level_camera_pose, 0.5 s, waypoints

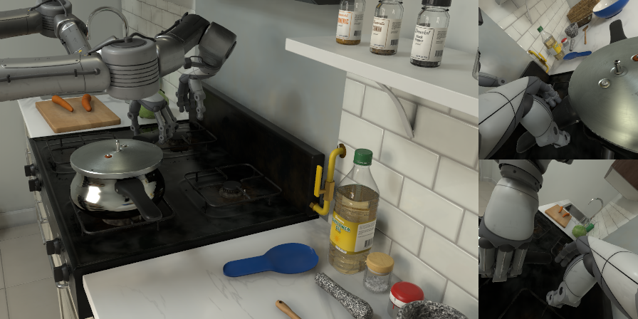R -115 424 1322, 0 100 1, -56 0 83, 64, tips 12 11 134, 25 91 135, 6 91 135, -11 92 131. L -220 473 1247, 2 100 4, -93 0 36, 64, tips 12 -11 134, 25 -91 135, 7 -91 135, -11 -91 132. Base. Camera 1561, 2 39 92, 100 -4 0
R471606581500600501444500583064t500500500i500500500m500500500r500500500 L445618562502600504407500536064t500500500i500500500m500500500r500500500 B500500500

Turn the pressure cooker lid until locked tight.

R454612585501600503407500537064m500499500 L445618562502600505407500536064i500501500r500501500
